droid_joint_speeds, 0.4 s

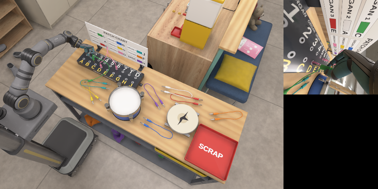R joints -1 52 5 66 -69 74 49, 586 -140 132, -44 -64 -62, 82 -57 0, 3, tips 13 29 104, 13 50 105, 5 38 53. Torso joints 581. Base. Camera -11 -874 1259, 39 22 -89, 48 -88 0

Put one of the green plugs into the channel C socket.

[-0.01, 0.06, -0.01, -0.01, 0.00, -0.02, 0.04, 1.00, 0.000, 0.000, 0.000, 0.000, 0.000, 0.000, 0.000, 0.000, 0.000, 0.000, 0.000, 0.000, 0.000]
